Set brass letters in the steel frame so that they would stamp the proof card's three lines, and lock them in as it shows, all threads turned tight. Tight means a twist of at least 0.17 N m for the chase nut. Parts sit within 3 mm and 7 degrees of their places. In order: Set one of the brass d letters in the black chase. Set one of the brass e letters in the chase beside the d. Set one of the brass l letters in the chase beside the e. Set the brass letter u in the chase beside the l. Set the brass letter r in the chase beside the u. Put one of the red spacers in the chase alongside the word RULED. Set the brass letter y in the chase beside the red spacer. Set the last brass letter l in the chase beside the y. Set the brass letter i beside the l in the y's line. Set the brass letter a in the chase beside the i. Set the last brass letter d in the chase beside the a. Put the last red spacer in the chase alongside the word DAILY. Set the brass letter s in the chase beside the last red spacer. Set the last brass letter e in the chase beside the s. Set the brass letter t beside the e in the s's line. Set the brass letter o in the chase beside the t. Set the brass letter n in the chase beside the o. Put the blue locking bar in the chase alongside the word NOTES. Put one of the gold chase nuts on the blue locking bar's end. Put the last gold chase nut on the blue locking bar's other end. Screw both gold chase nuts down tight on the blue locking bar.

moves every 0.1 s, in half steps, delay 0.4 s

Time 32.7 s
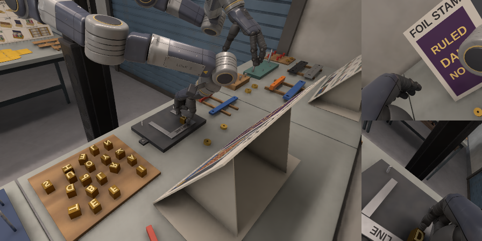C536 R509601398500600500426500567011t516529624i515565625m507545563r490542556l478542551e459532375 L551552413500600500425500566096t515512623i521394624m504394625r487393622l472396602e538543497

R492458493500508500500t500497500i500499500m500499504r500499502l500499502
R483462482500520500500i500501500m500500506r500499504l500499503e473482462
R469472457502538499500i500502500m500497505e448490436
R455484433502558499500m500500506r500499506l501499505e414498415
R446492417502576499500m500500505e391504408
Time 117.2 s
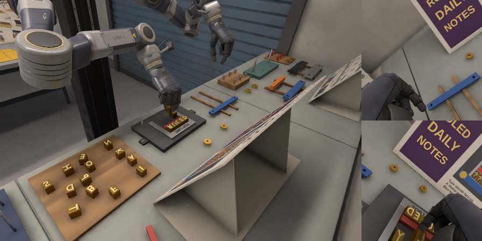C536 R496594402500600500574500432008t515530624i515562625m507545562r490542556l478542551e434538353 L542568452499600503426497568009t515471624i515435625m506457574r490460566l479461560e517556536

R497510499
R497522499
R497528499
R497526499
R498520501
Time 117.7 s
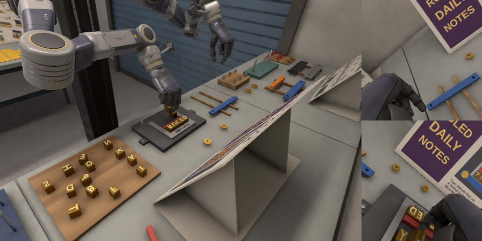C536 R496594402500600500574500432008t515530624i515562625m507545562r490542556l478542551e435538354 L542568452499600503426497568009t515471624i515435625m506457574r490460566l479461560e517556536

R499512503
R502506504e505498502
R503500505e508494503
hold
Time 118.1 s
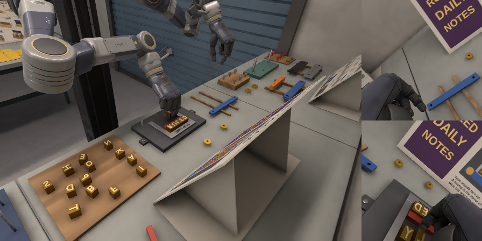C536 R496600402500600500574500432008t515530624i515562625m507545562r490542556l478542551e434541354 L542568452499600503426497568009t515471624i515435625m506457574r490460566l479461560e517556536

hold
hold
Rt501507498i501494498
Rt500499500i500499500
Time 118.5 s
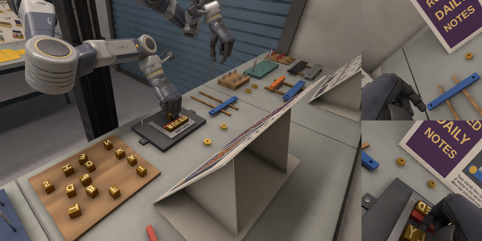C536 R497602403500600500574500432008t515530624i515562625m507545562r490542556l478542551e435541355 L542568452499600503426497568009t515471624i515435625m506457574r490460566l479461560e517556536

Rt500498500i500501500
Rt500497500i500502500
Ri500502500
hold
R497500499i500502500m500499504r500498502l500499501
